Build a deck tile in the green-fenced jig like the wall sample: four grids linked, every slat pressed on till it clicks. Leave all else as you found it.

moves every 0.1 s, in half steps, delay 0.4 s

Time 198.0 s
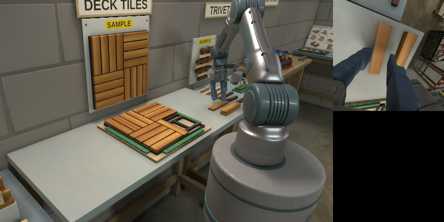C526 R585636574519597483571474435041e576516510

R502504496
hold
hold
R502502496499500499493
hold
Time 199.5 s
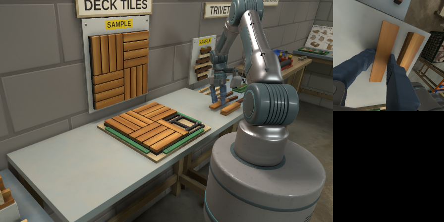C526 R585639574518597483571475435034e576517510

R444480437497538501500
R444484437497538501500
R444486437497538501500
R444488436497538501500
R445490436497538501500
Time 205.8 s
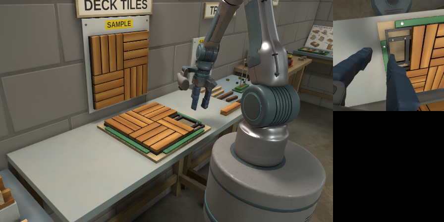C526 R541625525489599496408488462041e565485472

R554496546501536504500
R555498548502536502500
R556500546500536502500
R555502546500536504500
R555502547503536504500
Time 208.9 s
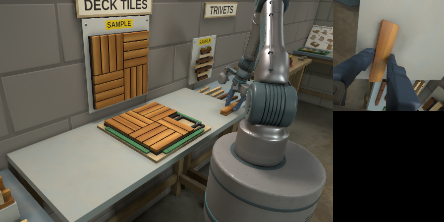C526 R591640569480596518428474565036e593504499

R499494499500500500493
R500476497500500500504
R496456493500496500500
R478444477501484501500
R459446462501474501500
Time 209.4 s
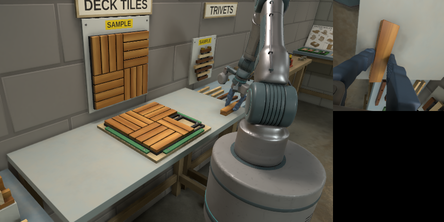C526 R591640569481597518428474565034e593504499

R450458453501466502500
R448470451498464501500
R447478449498462501500
R446482448499462503500
R445486448499464503500
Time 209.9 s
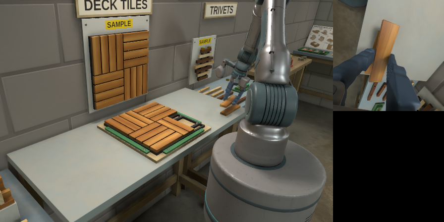C526 R585629564478596516420473554034e590497491

R446488450501464502500
R447490450501462502500
R447490449499462502500
R447492448498464502500
R447494448500464502500
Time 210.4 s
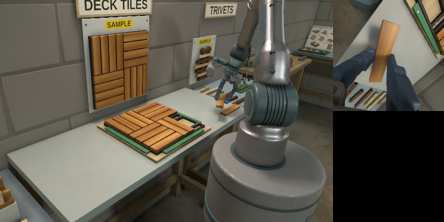C526 R570624550473596507407472523034e584491484

R447496449500462502500
R447496449498462502500
R446498451498464502500
R447500449500464502500
R446502448499464502500
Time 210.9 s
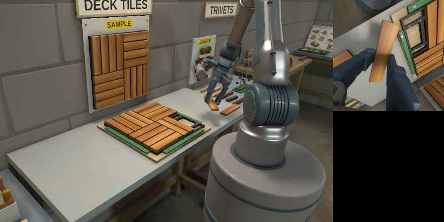C526 R555623537472596497405471489034e578488479

R446502449499464502500
R447506451499462502500
R447510450498462504500
R450514451498466503500
R454518455499470502500
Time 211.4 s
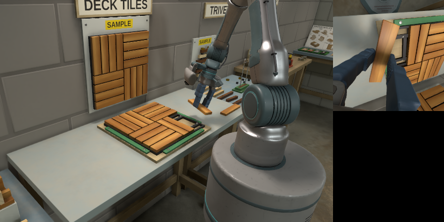C526 R540624524474596487415471457034e570487476

R465522467500476500500
R479526478500484500500
R491518489
R499504496
hold
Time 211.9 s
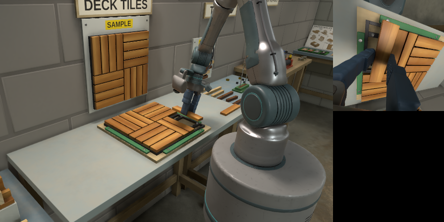C526 R526628512479595478433469432034e561488476

hold
R500508497499500501500
R499518499
R500520500
R501516499
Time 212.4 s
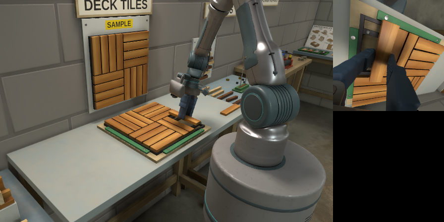C526 R525631510479595477436469429034e558490478

R500510497
R500506497501500501510
R500502497501500501506
R500500497500500500500
hold
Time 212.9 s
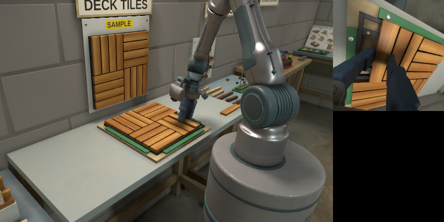C526 R525636510479595476436468430034e557493482

R501498499501500499500
R500490497509500495500
R503480500516500488500
R517482512520500481500
R526492525523500478500
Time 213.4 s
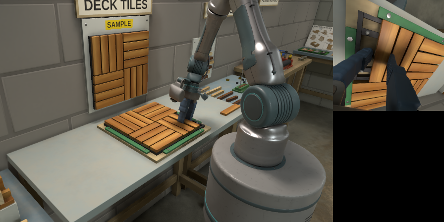C526 R524636510479595477436468430040e557493482

R519502521519500482500
R507508507512500489500
R501518499
R500524497
R500528497
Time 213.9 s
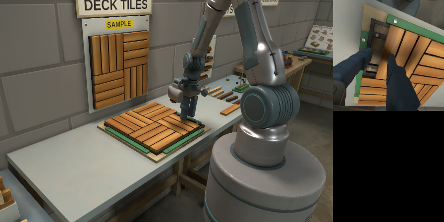C526 R528634514493599492433489426040e556489475

R500536497500500500500
R500538497
hold
hold
R504500502500502500500
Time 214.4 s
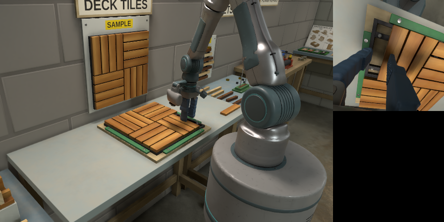C526 R528636514495600496433494426040e553490476

R511464506500508500500
R529448520499520501500
R544452532498530504500
R552470541499536504500
R552480544497536503500
R550486543498536503500
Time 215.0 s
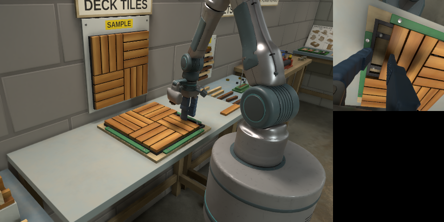C526 R529634515495600496431494428040e555489474

R549490542498536503500
R548490541498536504500
R550492540498536504500
R551494542499536504500
R551496541501536504500
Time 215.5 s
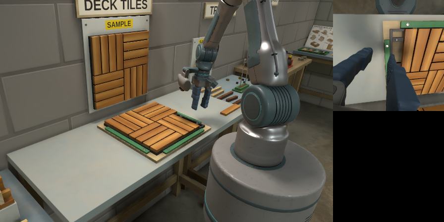C526 R542626526490599495412489453040e565486474

R549496541502536502500
R549496541500536502500
R548498541500534504500
R548500542502534504500
R549500541502536504500
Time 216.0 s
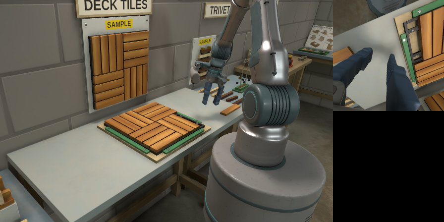C526 R556624538484599498402484486040e574488479

R550502541503536504500
R550504540503536503500
R550506542503536503500
R549506542503536503500
R549508542502536504500
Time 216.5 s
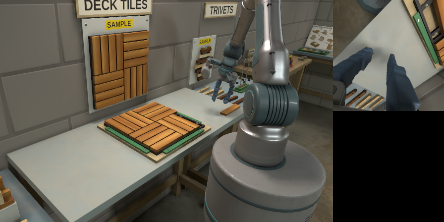C526 R569625550481598504404480519040e581491484

R548514538502534504500
R543518534504530502500
R532522527504524502500
R521522516503516500500
R511512506503508500500
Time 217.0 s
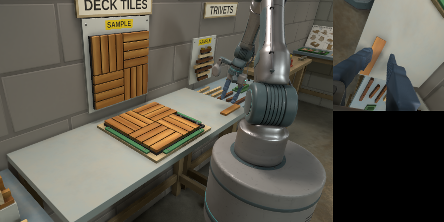C526 R583627562479597512417476550040e588496490

hold
hold
R499498496
R500502497
R500516497
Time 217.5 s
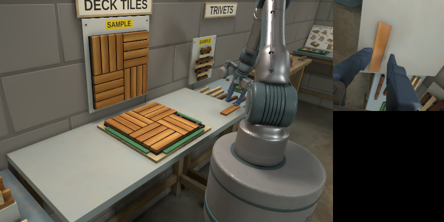C526 R591633569480596517429473565040e592500495

R499530499499500499500
R499536499
R500536497
R500528494
R500516497501500499496
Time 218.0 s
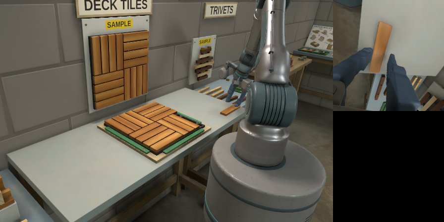C526 R591634569480596518429473565040e593501495

R500506497
R499504499
hold
hold
R499502499501500501493
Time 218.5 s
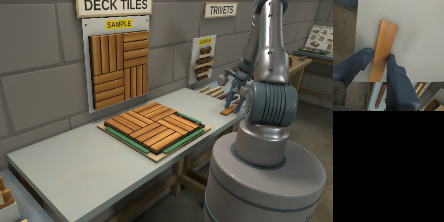C526 R591643569481597517429474565040e593506500

hold
hold
hold
R499488499501500501493
R499468499501500501504
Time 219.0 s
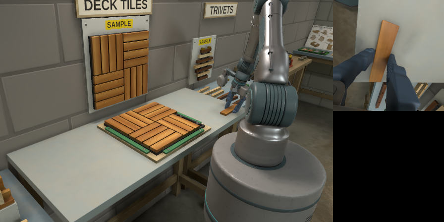C526 R591643569482597517428475565035e593506500

R493444490500494500500
R481428477500482500500
R465434467500472500500
R455452459500466503500
R452470456500464503500
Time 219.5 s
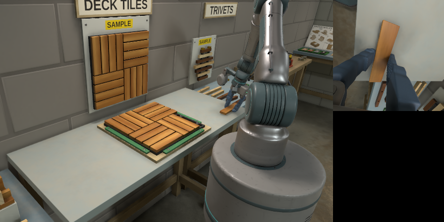C526 R591641569481597518429474565034e593504499

R452478455499462503500
R450482455501462502500
R450484453501462502500
R451486454499462503500
R451488454499462502500
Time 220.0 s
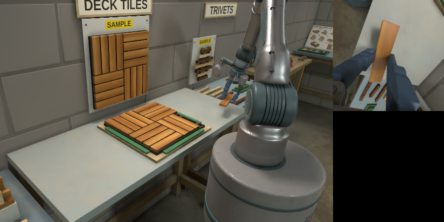C526 R581627561477596513415473545034e588495489

R451492453498462502500
R451492454500462502500
R451494455500462502500
R450496454500462502500
R451498454498464502500
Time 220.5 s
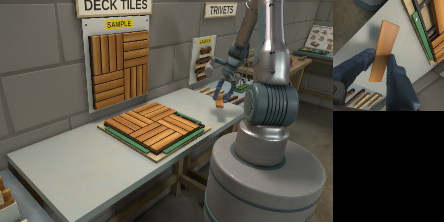C526 R567623549472596504405472511034e583491483

R450498454498464502500
R451500454500462502500
R451502454499462502500
R451504454499462502500
R451508453499462502500
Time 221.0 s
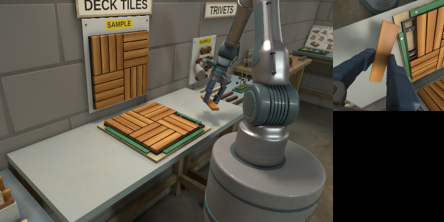C526 R554623537472596494407471477034e576489480

R452512455499464502500
R455516456499466502500
R462520464499472502500
R474526475499480502500
R487522485499488501500
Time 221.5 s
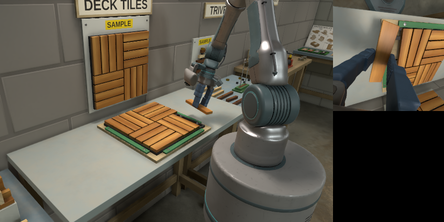C526 R540624525475596484422470445034e569488479

R496510493500496500500
R500500497
hold
hold
R500508497501500501500
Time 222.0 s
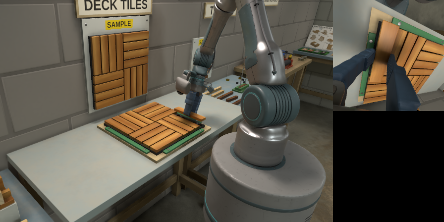C526 R531631517479595477436469429034e562491481

R502518496501502501500
R502520496500502503500
R501516499
R501510499
R500506497501500499510
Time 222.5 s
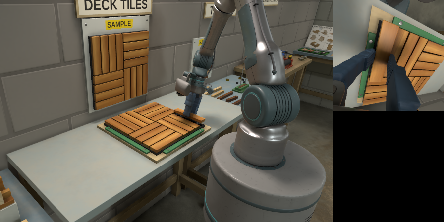C526 R531633517479595478437469429034e561492482

R500502497501500499507
hold
hold
R500498497
R499490496507500493500
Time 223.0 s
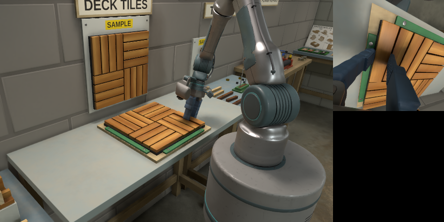C526 R531636517478595478436469429034e561494485

R501480499514500486500
R514482512520500481500
R527492526523500478500
R519502523519500482500
R505508506510500491500
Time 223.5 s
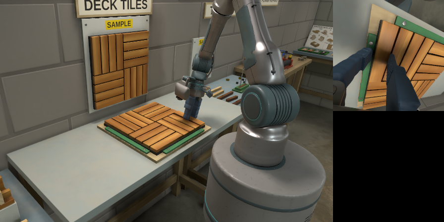C526 R531635517482597481435474428041e560493483

R500518497504500496500
R500524497
R500530497
R500538497
R500540497
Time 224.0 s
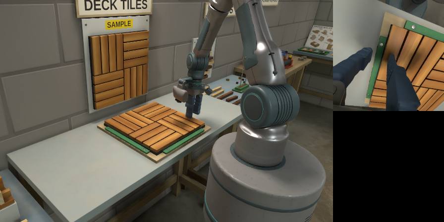C526 R535636521496600496433494426041e558490478

hold
hold
R500502497
R500462497
R499422496
R496398490503500500513
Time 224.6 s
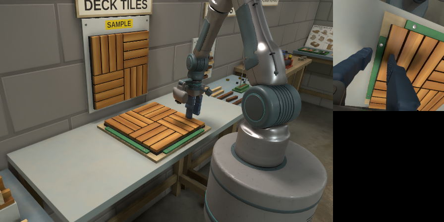C526 R535636521496600496433494426041e557491479

R488398487
R478402485500500500526
R468406480
R460412471497500503513
R448424463
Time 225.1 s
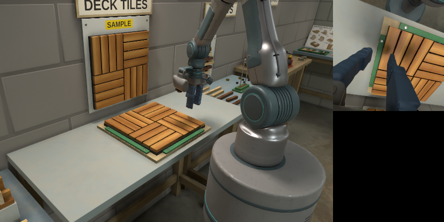C526 R534620521496600497433495426042e561484469

R440440457
R433464453496498501500
R436486456
R454508466497500503500
R471518477
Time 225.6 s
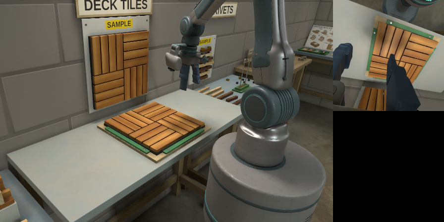C526 R523597514495600496433494426081e566477452

R488514489
hold
hold
hold
hold
